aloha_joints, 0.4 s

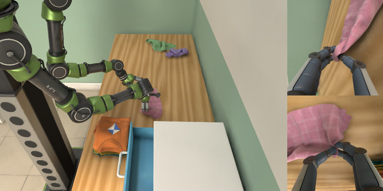R joints -36 17 71 35 -66 117, 474 135 826, 0 0 -100, 0 -100 0, 0, tips 0 -5 141, 12 9 145, -12 7 145. L joints 30 -20 100 23 -62 -30, 469 326 840, 92 0 -39, -38 -22 -90, 0, tips 0 7 145, 12 -3 148, -12 -2 147. Torso joints 708. Base. Camera 505 -779 1765, -3 74 -67, 100 3 -1
[0.518, -0.343, 1.750, 0.405, -1.081, -0.516, 0.00, 0.000, 0.007, 0.145, 0.012, -0.003, 0.148, -0.012, -0.002, 0.147, -0.627, 0.292, 1.237, 0.606, -1.148, 2.049, 0.00, 0.000, -0.005, 0.141, 0.012, 0.009, 0.145, -0.012, 0.007, 0.145, 0.708, 0.000, 0.000, 0.000]

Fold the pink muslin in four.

[0.580, -0.384, 1.718, 0.468, -1.018, -0.635, 0.00, 0.000, -0.017, 0.132, 0.012, 0.018, 0.136, -0.012, 0.018, 0.136, -0.654, 0.251, 1.240, 0.609, -1.102, 2.049, 0.00, 0.000, 0.008, 0.135, 0.012, -0.006, 0.139, -0.012, -0.005, 0.139, 0.708, 0.000, 0.000, 0.000]
